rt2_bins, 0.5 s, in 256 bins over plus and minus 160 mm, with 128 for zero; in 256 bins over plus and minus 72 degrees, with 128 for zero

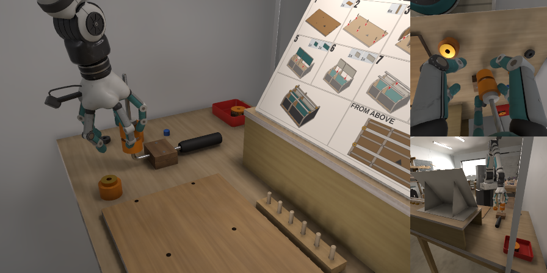R 522 -105 111, 21 -5 -98, 95 -21 21, 83, tips 0 -50 147, 46 -15 146, 30 39 147, -30 40 147, -46 -15 146. Base. Camera -80 -498 455, 85 27 -45, 30 -96 0

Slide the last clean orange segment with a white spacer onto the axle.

0 125 129 128 128 128 128 107 128 124 128 132 127 128 131 131 128 125 131 128 124 127 128 128 128 128
